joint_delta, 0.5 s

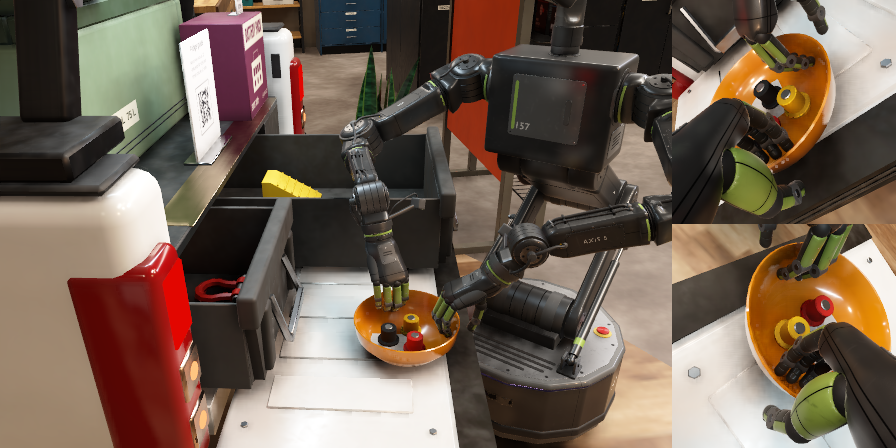R joints 61 34 -73 81 76 -66 -15, 512 -136 19, -19 -19 -96, 51 82 -26, 31, tips 15 24 124, 21 69 125, 4 70 125, -12 70 122, -27 72 109. L joints 72 29 -95 85 75 -37 2, 519 29 18, -1 -2 -100, -55 84 -1, 31, tips 15 -24 125, 21 -70 126, 4 -70 126, -12 -71 122, -28 -71 108. Torso joints 175. Camera 1388 430 721, -69 -56 -45, -62 78 -3

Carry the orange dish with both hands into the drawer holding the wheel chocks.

R507464531378591497214501t500500500i500501500m500500500r500501500l500500501 L510432536347687400233501t500500500i500500500m500500500r500500500l500500501
